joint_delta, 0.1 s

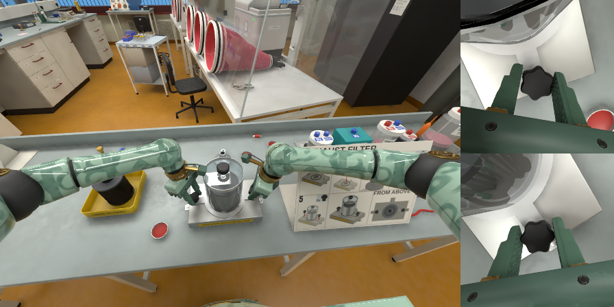R joints 70 39 -93 101 88 -69 14, 450 -121 73, 11 28 -95, 93 -36 0, 35. L joints 73 29 -93 85 111 -81 -43, 447 88 74, -15 -25 -96, -86 50 0, 34. Torso joints 400. Base. Camera 126 -8 618, 69 -7 -72, -9 -100 0

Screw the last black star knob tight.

R493499495536411479770492 L501500500499499499498490 B500500500
